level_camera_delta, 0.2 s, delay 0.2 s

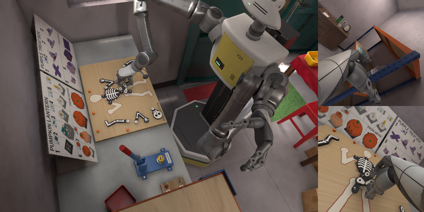R -94 1051 779, -4 100 -1, -99 -4 -14, 10, tips 16 31 122, 19 65 124, 7 48 69, -11 46 61. L 267 533 223, -92 3 -39, -39 -8 92, 104, tips 9 10 133, 25 -112 135, 7 -113 135, -11 -113 131. Base. Camera 1108, 9 85 52, 99 -11 0

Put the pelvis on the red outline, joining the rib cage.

R504504495500504500490t500505499i501495498m500500500r500500500 L500500501500500500500 B500500500
